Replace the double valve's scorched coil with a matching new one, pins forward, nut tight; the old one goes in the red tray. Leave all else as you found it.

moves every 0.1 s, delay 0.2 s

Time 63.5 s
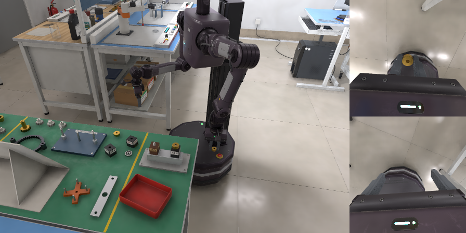C536 R430734617500600500475500597110e507686665 L546736504500600500401500515025e560595487

R501485501e500480500 L501484501e500485499
R501488501e500483500 L501487501e500488499
R500491501e500489499 L500490500e500491499
R500494501e499494499 L500494500
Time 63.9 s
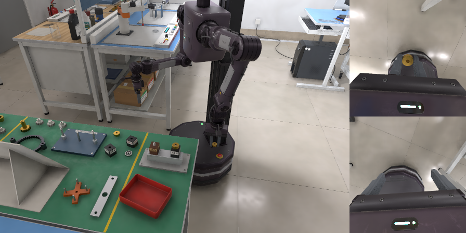C536 R430727617500600500475500597110e507677665 L546729504500600500401500515025e560587486

hold
L501498501
hold
hold
hold
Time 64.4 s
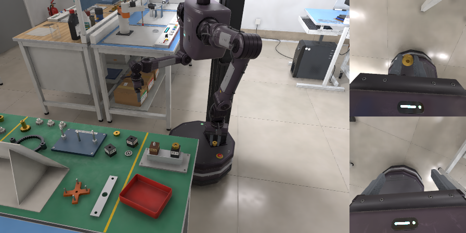C536 R430725617500600500475500597110e507674665 L546727504500600500401500515025e560585486

R501498501 L500498501
R501495501e499496500 L500495501e500495500
R500491501e499491499 L500490501e500491500
R500487500e499487499 L501486501e500487500
R501483500e499484500 L501483501e500484500
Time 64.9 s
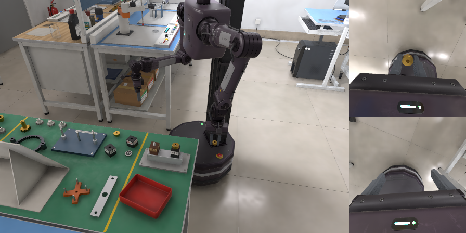C536 R430723618500600500475500597110e507672665 L546725504500600500401500515025e560582486

R501479501e499481500 L501479500e500480500
R500476501e499480500 L500476500e500476501
R500475501e499480500 L500474501e501475501
R501478501e499480500 L501477502e500478501
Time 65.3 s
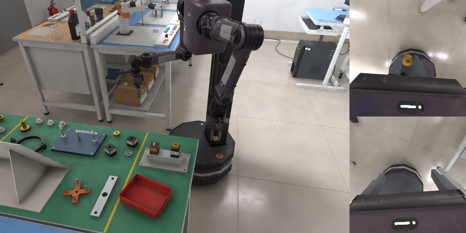C536 R430716617500600500475500597110e507666665 L546717504500600500401500515025e560576486

R501479501e499480500 L501479501e500479500
R501479501e499480499 L500479501e500480500
R500480501e499480499 L500480501e500481500
R500480501e499480499 L500480501e500481500
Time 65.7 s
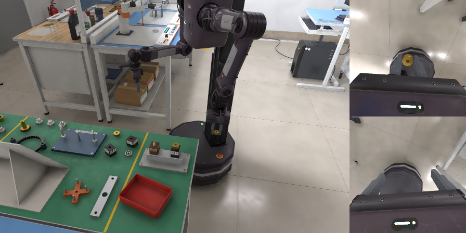C536 R430706617500600500475500597110e507657665 L546707504500600500401501515025e560566487

R501479501e499480500 L501479501e500479500
R501480501e499480500 L501479501e500480500
R501481501e499480499 L501480501e500481500
R500479501e499480499 L500479501e500480500
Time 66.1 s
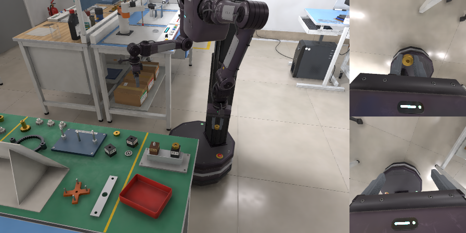C536 R430697617500600500475500597110e507648665 L546698504500600500401500515025e560557487

R500479501e499480499 L500479501e500480500
R501481501e499480500 L501480501e500481500
R501480501e499480500 L501479501e500480500
R501480501e499480499 L500479501e500480500
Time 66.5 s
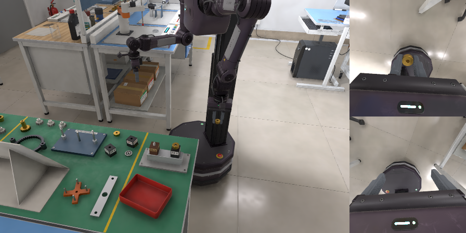C536 R430688617500600500475500597110e507639665 L546689504500600500401501515025e560548487

R500479501e499480499 L500479501e500480500
R501480501e499480499 L501480501e500481500
R501480501e499480500 L501480501e500480500
R501480501e499480500 L501479501e500480500
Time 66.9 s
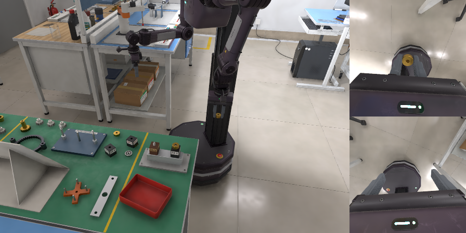C536 R430679617500600500475500597110e507631665 L545680504500600500401500515025e560539487

R500479501e499480499 L501479501e500480500
R500479501e499480499 L501479501e500480500
R501480501e499480500 L500480501e500481500
R501480501e499480500 L500479501e500480500
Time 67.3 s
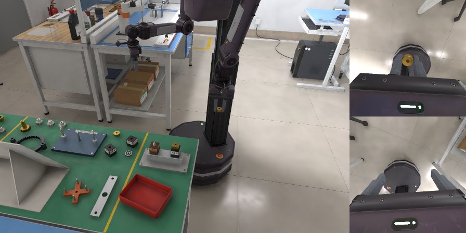C536 R430670617500600500475500597110e507622665 L546671504500600500401500515025e560530487

R501480501e499480499 L501479501e500480500
R501480501e499480499 L501480501e500480500
R501481501e499480499 L501481501e500482500
R500483501e499480499 L500483501e500484499
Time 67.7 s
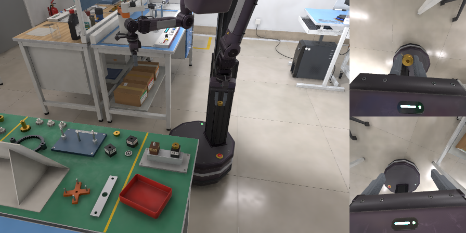C536 R430661617500600500475500597110e507613665 L546662504500600500401500515025e560521487

R500487501e499481499 L500486501e499487499
R501491501e499488500 L501490501
R501495501e500495500 L501495501
hold
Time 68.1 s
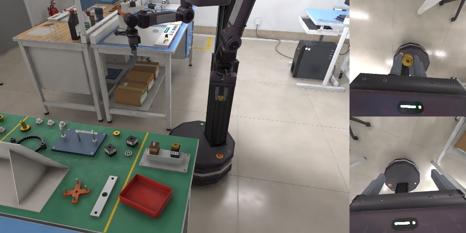C536 R430654617500600500475500597110e507603665 L546656504500600500401500515025e560513486

hold
hold
B503501500
B509504500
B518508499
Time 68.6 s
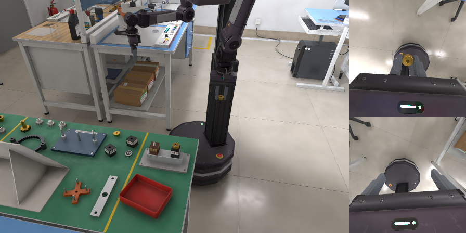C536 R430654617500600500475500597110e507603665 L546655504500600500401500515025e560513486

B526512499
L497500499501499500500 B533515499
B540517499
L500499500500500500500 B545520498
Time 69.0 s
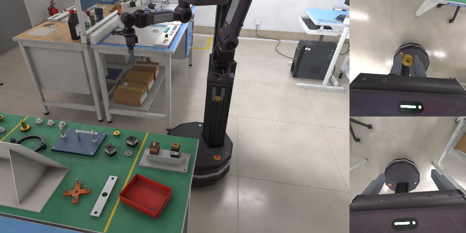C536 R425654613500600500475500597110e501603660 L540655500500600499401500515025e553513481

B549522498
B552523498
B553523498
B553524498
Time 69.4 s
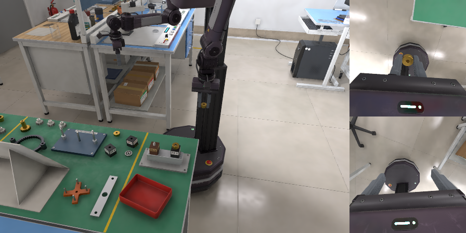C536 R407654600500600500476500597110e485603647 L522655486500600500401500515025e536513468

B553523499
B550522499
L501499502 B547521498
B542519498
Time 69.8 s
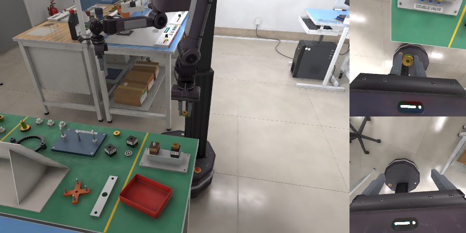C536 R387654584500600500476500597110e464603631 L501655469500600500401500516025e515513452

B536516499
B528512499
B521509499
B513506500
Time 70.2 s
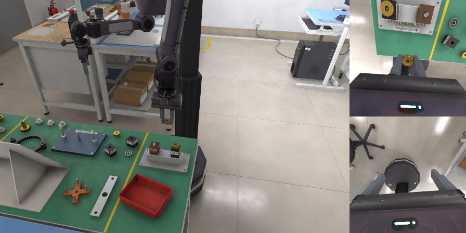C536 R369654570500600500477500597110e446603617 L482656455500600500401500516025e495513437

hold
hold
hold
hold
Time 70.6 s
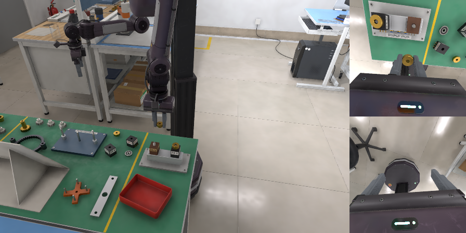C536 R365654568500600500477500597110e444603614 L478655452500600500401500516025e492513434

hold
hold
hold
hold
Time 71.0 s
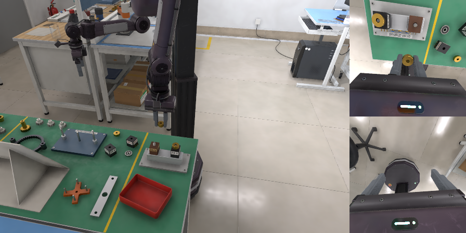C536 R366654568500600500477500597110e443603614 L479655453500600500401500516025e493513434

hold
L502510504
L503523506
R500500500 L504536508
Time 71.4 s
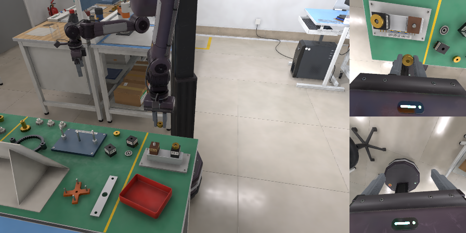C536 R365654568500600500477500597110e443603614 L479656453500600500401500516025e492515434

L505544509500501500500
L505543508
L504536506
L503525504
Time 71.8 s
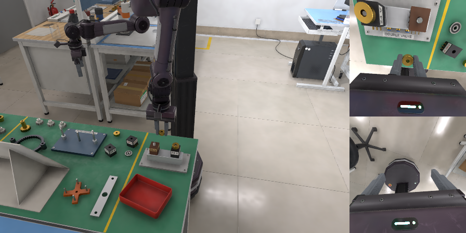C536 R365654567500600500477500597110e443603614 L480671455500600500401500517025e491529433

L502514503
L500505501
hold
hold
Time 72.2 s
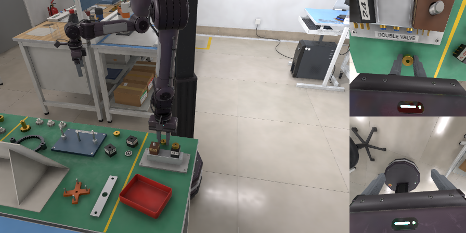C536 R365654568500600500477500597110e443603614 L481683457500600500401500517025e489541434

hold
hold
hold
L501499502
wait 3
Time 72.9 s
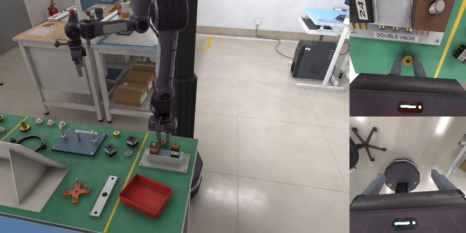C536 R365654568500600500477500597110e443603614 L481683457500600500401500517025e489542434

L501500501500500500525
hold
hold
hold
hold
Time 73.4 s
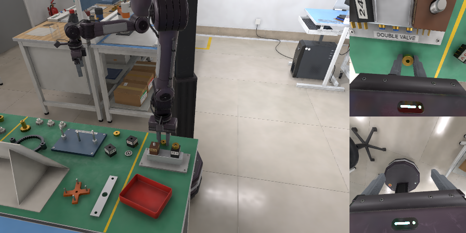C536 R365654568500600500477500597110e443603614 L481684457500600500401500517025e489542434

L500499501
hold
hold
L501493501
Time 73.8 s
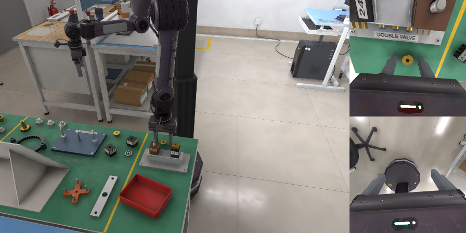C536 R365654568500600500477500597110e443603614 L481684457500600500401500517050e489542434

L501483501
L499472496
L495462486
L490462475500501500500
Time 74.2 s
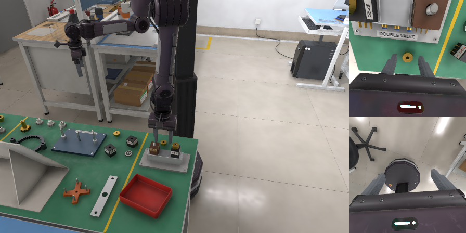C536 R365654567500600500477500597110e443603614 L481679457500600500401500517050e490538433

L487471464
L487485462
L489500469
L493510480
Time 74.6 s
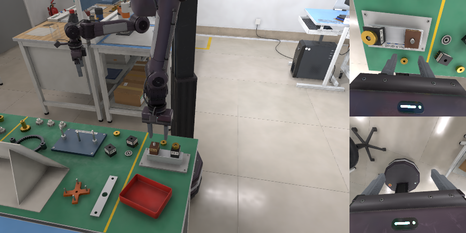C536 R365654568500600500477500597110e443603614 L476664443500600500402500518050e491522433

L497514492
L500511499
hold
L502500502
